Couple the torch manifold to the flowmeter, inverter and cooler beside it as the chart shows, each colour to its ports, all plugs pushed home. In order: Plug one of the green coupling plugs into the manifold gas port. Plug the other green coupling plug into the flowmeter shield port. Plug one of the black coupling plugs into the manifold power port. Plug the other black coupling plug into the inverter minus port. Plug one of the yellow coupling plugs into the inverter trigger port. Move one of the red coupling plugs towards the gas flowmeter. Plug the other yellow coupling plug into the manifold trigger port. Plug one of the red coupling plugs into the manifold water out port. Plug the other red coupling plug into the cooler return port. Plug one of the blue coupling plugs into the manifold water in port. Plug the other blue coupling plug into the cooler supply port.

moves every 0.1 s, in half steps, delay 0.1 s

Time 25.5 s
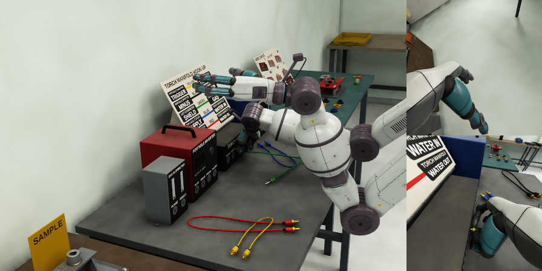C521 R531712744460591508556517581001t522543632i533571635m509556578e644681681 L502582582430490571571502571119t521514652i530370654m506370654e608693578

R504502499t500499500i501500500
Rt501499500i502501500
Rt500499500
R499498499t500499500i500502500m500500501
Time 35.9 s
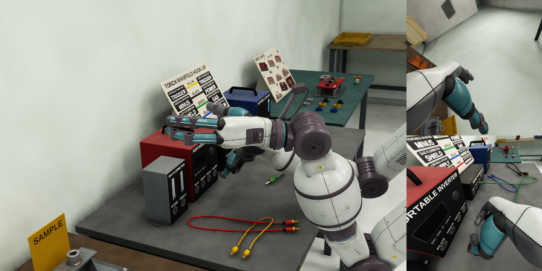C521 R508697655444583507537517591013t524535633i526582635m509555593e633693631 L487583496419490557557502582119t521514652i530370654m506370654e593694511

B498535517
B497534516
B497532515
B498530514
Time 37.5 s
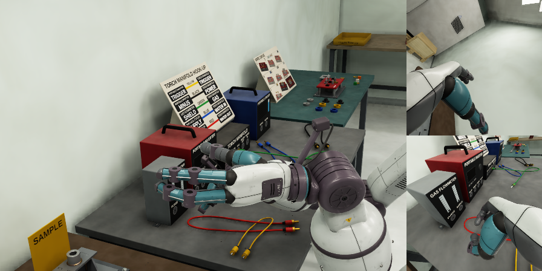C521 R488697598444583500525517595013t524535633i526582635m509555593e616693589 L486583438412490547547502588119t521514652i530370654m506370654e590694465

hold
hold
hold
hold
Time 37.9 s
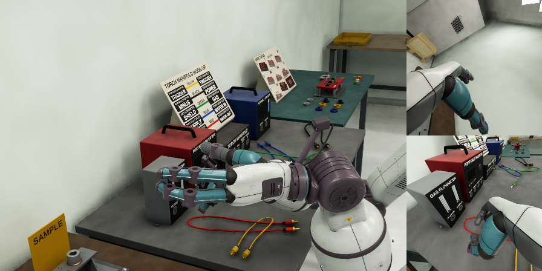C521 R488697598444583500525517595013t524535633i526582635m509555593e616693589 L486583438412490547547502588119t521514652i530370654m506370654e590694465

R513494518500494500500t500499500i499501500
R529488536501488501500
R546484559504482501500i500501500
R558480572504478501500e572504578
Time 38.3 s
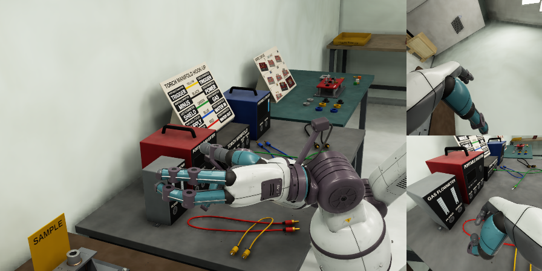C521 R491696602444583498521517596014t524534633i526583635m509555593e619694593 L486583438412490547547502588119t521514652i530370654m506370654e590694465

R564480581501478501500e582498585
R565484582501478501500e588496579
R565486582503478503500e592492575
R565490582503478503500e593488573
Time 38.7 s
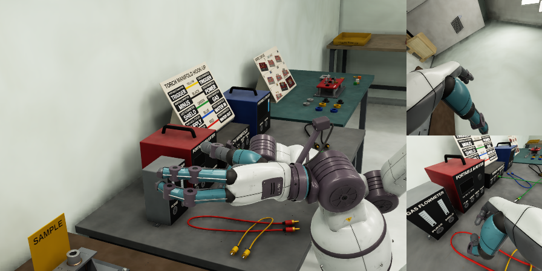C521 R504692618444582491505514599014t524534633i526583635m509555593e636694610 L486583438412490547547502588119t521514652i530370654m506370654e590694465

R565490582501480501500e595482569
R565494582501480501500e596476565
R565494582503480503500e599472562
R565498582503480503500e599468556
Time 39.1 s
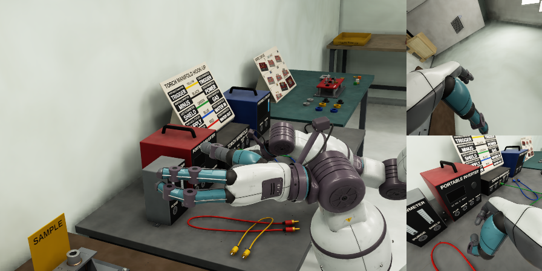C521 R520690638445582483488512599014t524534633i526583635m509555593e662688628 L486583438412490547547502588119t521514652i530370654m506370654e590694465

R565500582501480501500e599464550
R565498582501480504500e597460546
R565504582501480504500e597458541
R564508581503480503500
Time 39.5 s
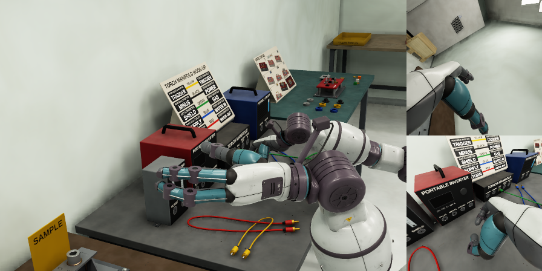C521 R534690655446581477473510596014t524534633i526583635m509555593e684680638 L486583438412490547547502588119t521514652i530370654m506370654e590694465

R562508582503478503500
R565514582500478503500
R564516584501478504500
R562522582501476504500
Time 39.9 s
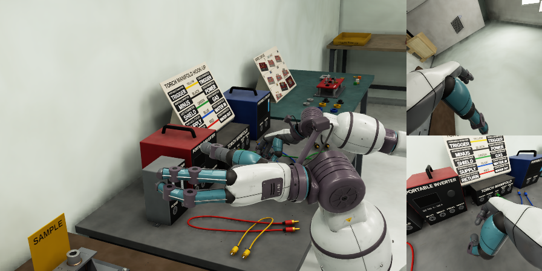C521 R546692671449581470459508591014t524534633i526583635m509555593e697672643 L486583438412490547547502588119t521514652i530370654m506370654e590694465

R560530579501472504500
R557536577501470504500
R548542568501470504500
R538546556501474504500
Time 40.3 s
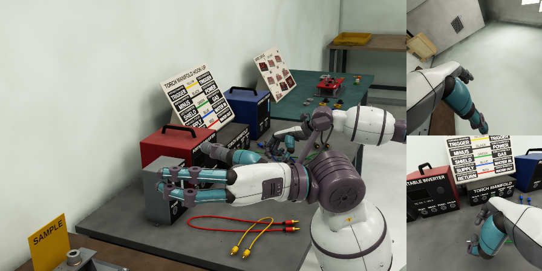C521 R561699689455580460438505578014t524534633i526583635m509555593e709660649 L486583438412490547547502588119t521514652i530370654m506370654e590694465

R523544536501482504500
R510536521500492503500
R503520508
R501508501500500500500
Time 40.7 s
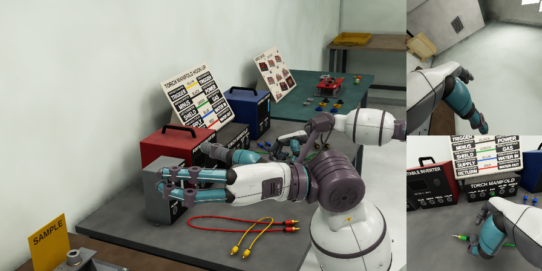C521 R566707696458579455430503571014t524534633i526583635m509555593e708661648 L486583438412490547547502588119t521514652i530370654m506370654e590694465

hold
hold
R490506487
R478514476
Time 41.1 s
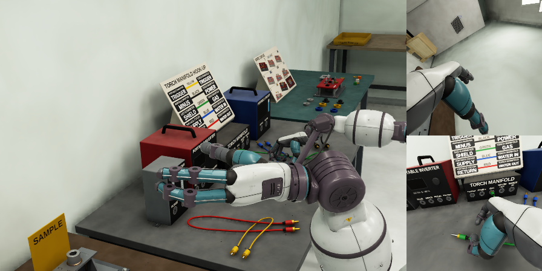C521 R566708696458579455430503571014t524534633i526583635m509555593e708662648 L486583438412490547547502588119t521514652i530370654m506370654e590694465

R474522469
R474528469
R475532474
R480536478
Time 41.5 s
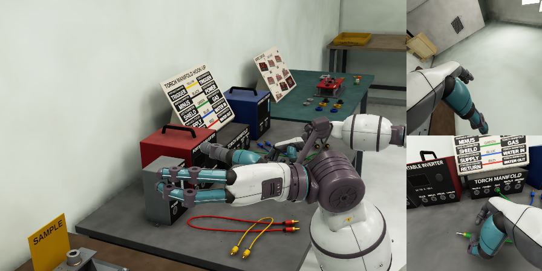C521 R560713690458579455429503571014t524534633i526583635m509555593e705665646 L486583438412490547547502588119t521514652i530370654m506370654e590694465

R487536485
R491532492
R496524496
R499518499
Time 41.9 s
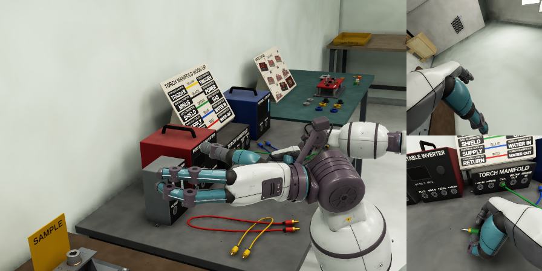C521 R557720687458579455430503571014t524534633i526583635m509555593e703668645 L486583438412490547547502588119t521514652i530370654m506370654e590694466

R500510500
Rm499500501
Rt500500501
Ri499500501
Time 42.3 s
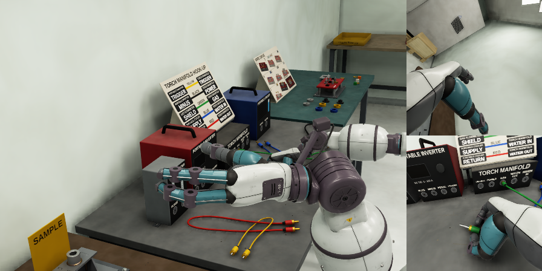C521 R557721687457579455430502571014t524534633i526582635m508555593e702669644 L486583438412490547547502588119t521514652i530370654m506370654e590694465

hold
hold
Ri499501501
Rt500501501i500499501
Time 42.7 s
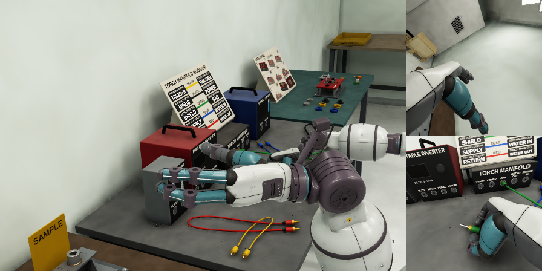C521 R557721687458579455429502571014t524534633i526582635m508554593e702669644 L486583438412490547547502588119t521514652i530370654m506370654e590694465

R499506496t499505500i500496500
R497504494t500505500
Ri501495500
Ri501496500
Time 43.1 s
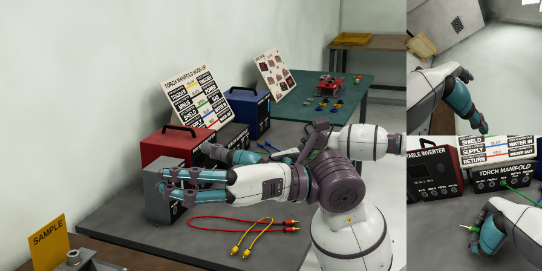C521 R557721686458579455430502571008t525538633i526579635m508554593e702669644 L486583438412490547547502588119t521514652i530370654m506370654e590694465

Ri500496501
R500502500t499501500i500496500
Rt499503500i500495500
Rt500504500i501495500
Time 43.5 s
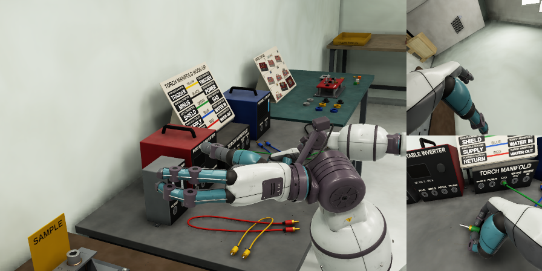C521 R557721686458579455430503571005t525539633i527575635m508554593e702669644 L486583438412490547547502588119t521514652i530370654m506370654e590694465

Rt499500500i500499500
Rt500505498i501495498m501500498
Rt501510496i502491495m501499496
Rt501513495i502488494
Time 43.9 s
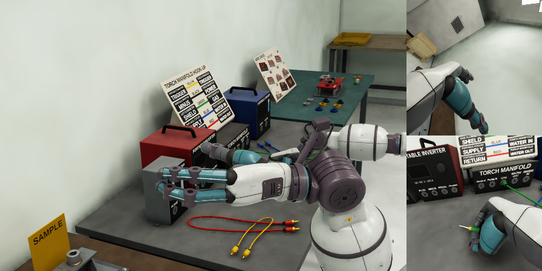C521 R557721686458579455430503571003t524540633i527573636m508555593e702669644 L486583438412490547547502588119t521514652i530370654m506370654e590694465

Rm500500496
R500498500m500500496
R500492500m500500496
R499484501t501509496i502491496m500500496
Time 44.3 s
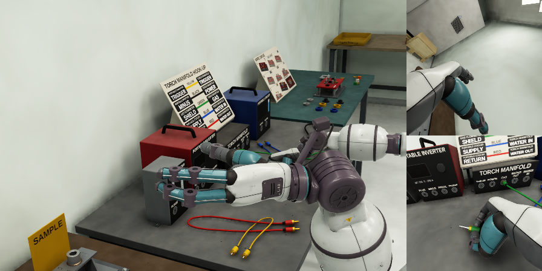C521 R557721686458579455430503571001t524542633i527572635m509554587e702669644 L486583438412490547547502588119t521514652i530370654m506370654e590694465

R500474500t501505498i501495498m500500496
R500458500500498500500m500500496e507478515
R500448500m500500496e510472518
R500444500
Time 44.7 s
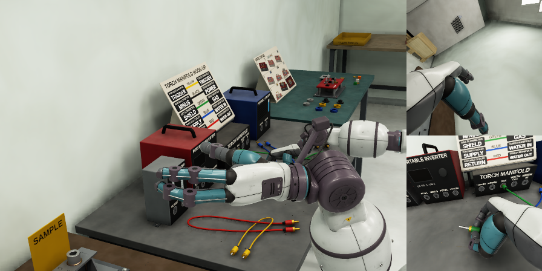C521 R557713686458579455429502571001t524541633i527572636m509554582e704665647 L486583438412490547547502588119t521514652i530370654m506370654e589694465

R500450500m500501498
R500472500
hold
hold
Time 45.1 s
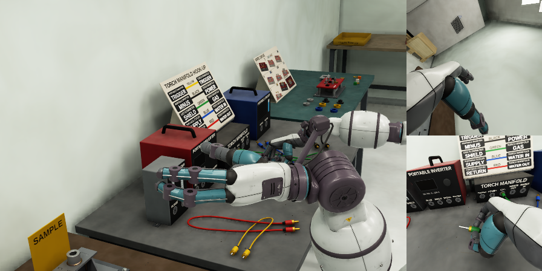C521 R557705686458579455429503571002t524541633i527572636m509555579e705662649 L486583438412490547547502588119t521514652i530370654m506370654e590694465

hold
R491494486499506499500t501506497i501494497m500501499
R481490468500512497500t501508497i501493496
R472486448500522492500
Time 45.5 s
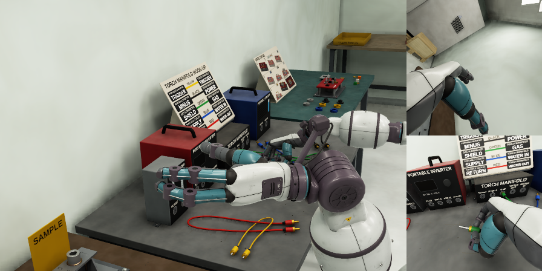C521 R555705684457579456431504573002t524541633i527572635m509556579e705662649 L486583438412490547547502588119t521514652i530370654m506370654e590694465

R465484433498530490500t502510496i502491495
R460482423498534490500t502511495i502489494
R460484417498536487500t502513494i502488493
R459486416497536489500t503514494i503486493
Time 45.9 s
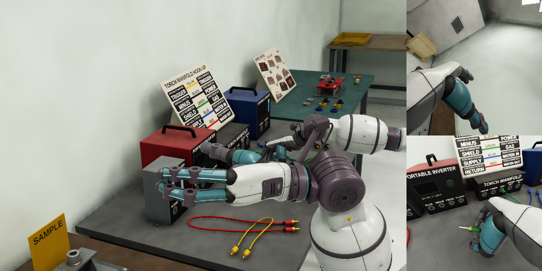C521 R548701670454581465450509586001t523542633i527572635m509556578e701668645 L486583438412490547547502588119t521514652i530370654m506370654e590694466

R456490413497536489500t503516493i503485492
R453494410494536489500t504516492i503484491
R452494409494536489500
R450496410494534489500
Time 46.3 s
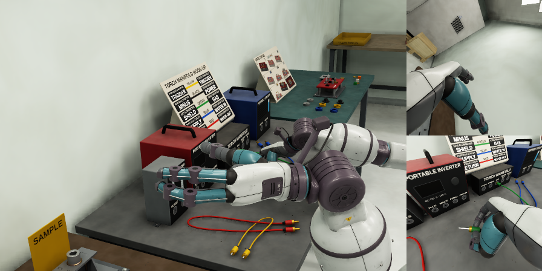C521 R537699650451584476479516597001t523542633i529571635m509556578e680684634 L486583438412490547547502588119t521514652i530370654m506370654e590694466

R449498412491534489500
R446502415491536489500e384536441
R443506420493536490500e384528439
R439510428491534492500e384522433
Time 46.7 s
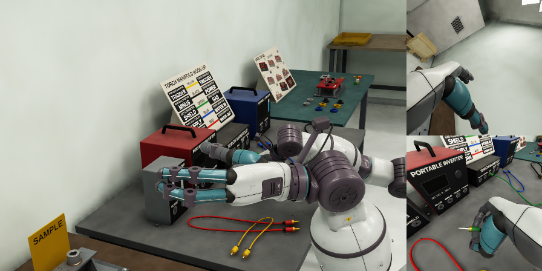C521 R527699634451585483503522598001t523542632i529571635m509556578e663691625 L486583438412490547547502588119t521514652i530370654m506370654e590694466

R436514433490534490500e385516429
R432516446489536492500e388508429
R428518456490536493500
R426522467490536493500
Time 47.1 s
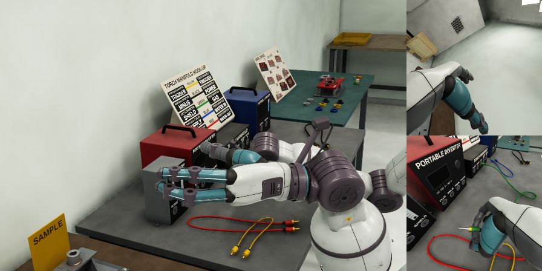C521 R513702622451587489530529591001t523542632i529571635m509556578e639694610 L486583438412490547547502588119t521514652i530370654m506370654e590693466

R423522479490534496500
R423524493491526497500
R428526506494518497500e430470472
R441522515497510500500e449472490
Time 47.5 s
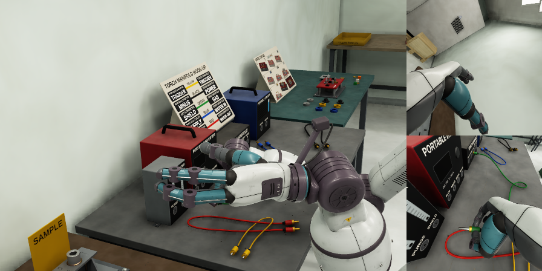C521 R495708619452588494551534579001t523542632i529571635m509556578e614690596 L486583438412490547547502588119t521514652i530370654m506370654e590694466

R459516516
R480508509
R494502503
Rt505515493i501486492
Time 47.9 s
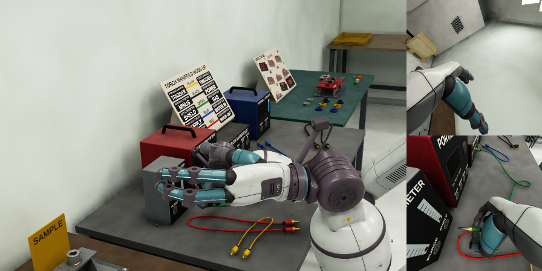C521 R489710621452587494552534578001t523542632i529571635m509556578e610687595 L486583438412490547547502588119t521514652i530370654m506370654e590694465

Rt505511496i500490495m500500499
Rt505510496
Rt504512495i501488494
Rt504511495i502490494
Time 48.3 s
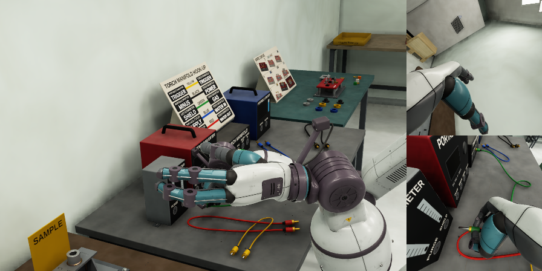C521 R489710621452587494552534578001t524542633i527571635m509556578e610687595 L486583438412490547547502588119t521514652i530370654m506370654e590694465

Rt503509496i501491495
Rt503508497i501492496m500500501
hold
hold
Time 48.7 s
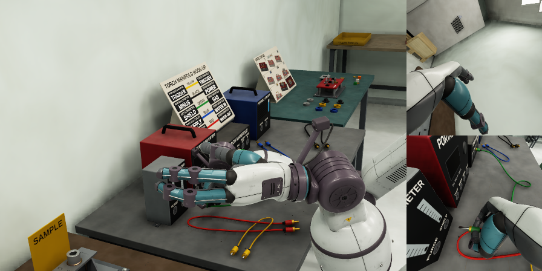C521 R489710621451587494552534578002t524542633i527572636m509556578e610687595 L486583438412490547547502588119t521514652i530370654m506370654e590694465

Rt503510496i502490495
Rt503508497i502492496
Rt503507497i501493496
hold
hold
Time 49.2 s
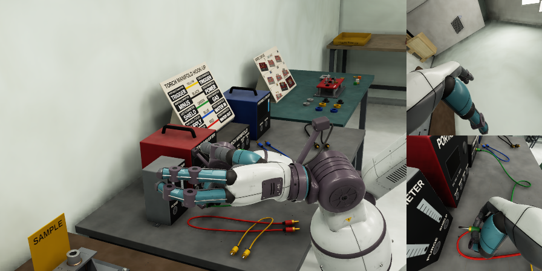C521 R489710621452587494552534578002t524542633i527572636m509556578e611687595 L486583438412490547547502588119t521514652i530370654m506370654e590694465

hold
R487504507501502501500
R475510515504504504500t503508497i502492495
R469508515504504504500t502507498i501492496
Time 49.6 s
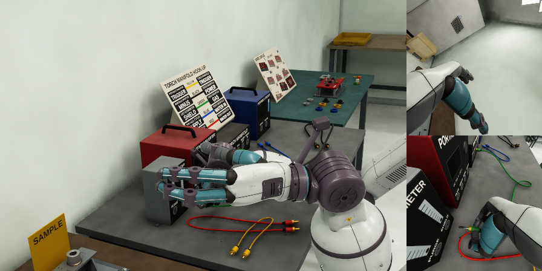C521 R488711622451587495552534578002t524542633i527572636m509556578e610687595 L486583438412490547547502588119t521514652i530370654m506370654e590694465

R475506512503504506500t503509497i502491495
R485502507t503511496i502489494
Rt503513495i503488493
Rt502511495
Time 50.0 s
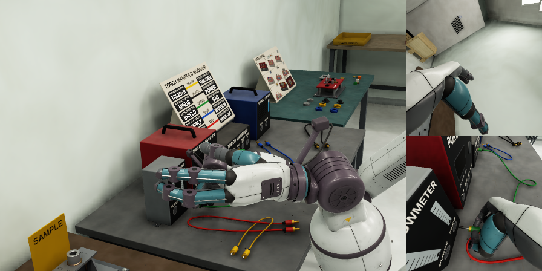C521 R483712625448586498553534578001t525542633i527572635m509556578e607685594 L486583438412490547547502588119t521514652i530370654m506370654e590694465

Rt502507498i501492496m500500499
Rt502508497i500491495
Rt503507498i500492496
Rm500500501
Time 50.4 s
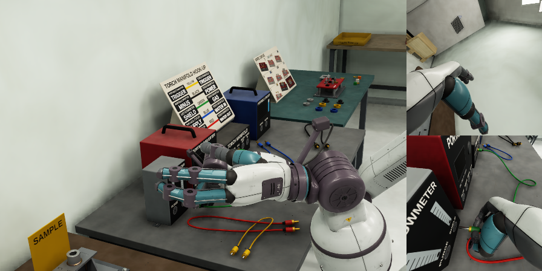C521 R483712625448585498553534578001t524542633i527572635m509556578e607685594 L486583438412490547547502588119t521514652i530370654m506370654e590694465

Rt503508497
hold
hold
Rt503510496i502490495
Rt502507497i501492496
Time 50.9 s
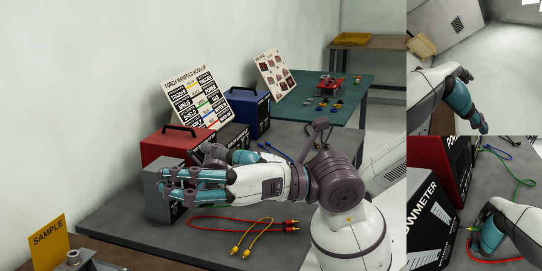C521 R483712625448585498553534578002t524542633i527572635m509556579e607685594 L486583438412490547547502588119t521514652i530370654m506370654e590694465

hold
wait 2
Rt502508497
hold
R493500502
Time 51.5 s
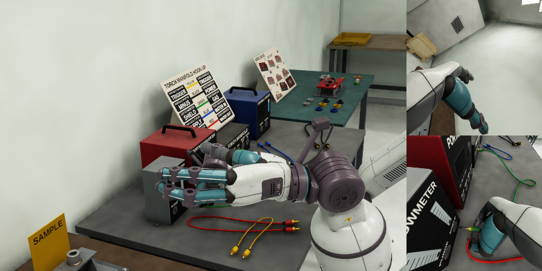C521 R483712625448585498553534578002t524542633i527572635m509556579e607685594 L486583438412490547547502588119t521514652i530370654m506370654e590694465

R487500504
R485500505
R486500506t502507497
R492500506
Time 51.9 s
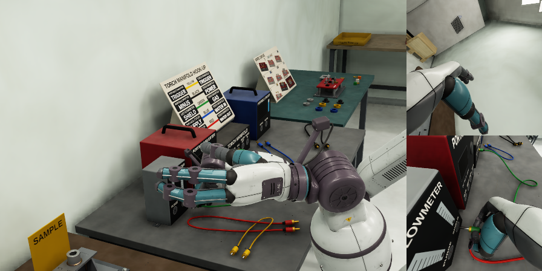C521 R480712625448585498553534578002t524542633i527572635m509556579e604683594 L486583438412490547547502588119t521514652i530370654m506370654e590694465

hold
R500498500
hold
hold
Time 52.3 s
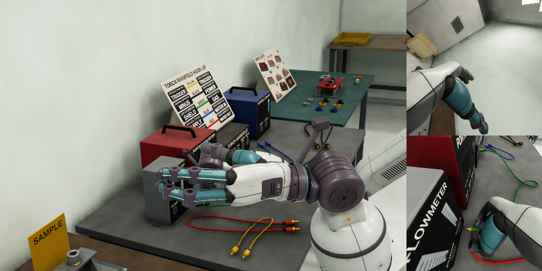C521 R480712626448585498553534578002t524542633i527572635m509556579e604683594 L486583438412490547547502588119t521514652i530370654m506370654e590694465

hold
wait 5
R494500503
R490500504501502499500
R489500506500504497500
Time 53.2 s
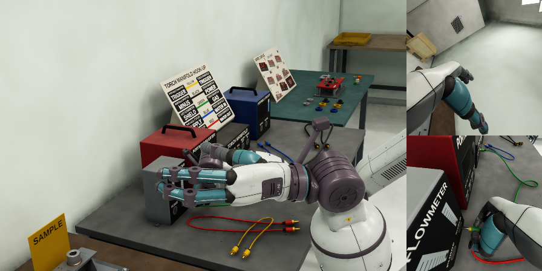C521 R479712626448585498553534578002t524542633i527572635m509556579e603682594 L486583438412490547547502588119t521514652i530370654m506370654e590694465

R489500506
R490500507500502500500t503508497i502491495
R489500509t503510496i502490494
R487500507t503511495i502488493
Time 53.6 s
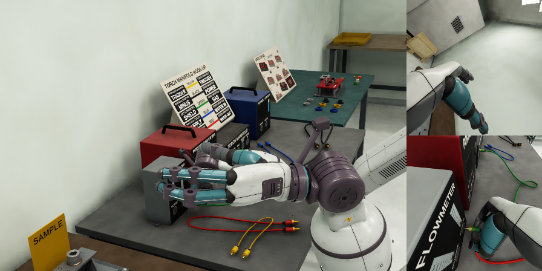C521 R477712627449586499555534577002t524542633i527572635m509556579e601680593 L486583438412490547547502588119t521514652i530370654m506370654e590694465

R486500506t503513495i502487493
R485498507t504514494i503485492
R483498509t504516493i503484491
R482500510t505516493
